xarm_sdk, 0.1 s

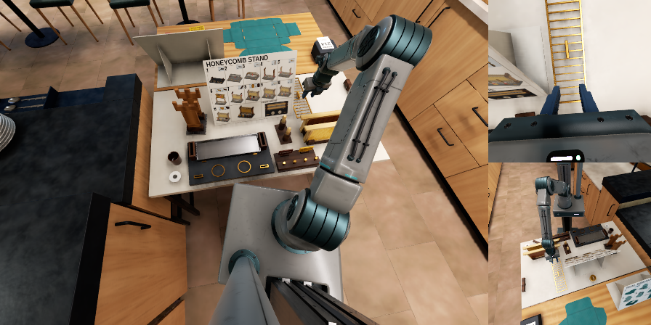R 698 -65 906, 25 8 -96, 29 -96 0, 34. Base. Head 8 66. Camera -18 158 1598, 40 6 -91, 14 -99 0
arm.set_servo_cartesian([698.3, -64.6, 906.3, -179.9, -15.2, 16.9])
arm.set_gripper_position(261)
base.move(0.0, 0.0, 0.0)
head.move(8.0, 65.9)

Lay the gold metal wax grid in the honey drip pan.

arm.set_servo_cartesian([702.5, -63.5, 904.6, -179.9, -15.2, 16.9])
head.move(7.8, 65.8)
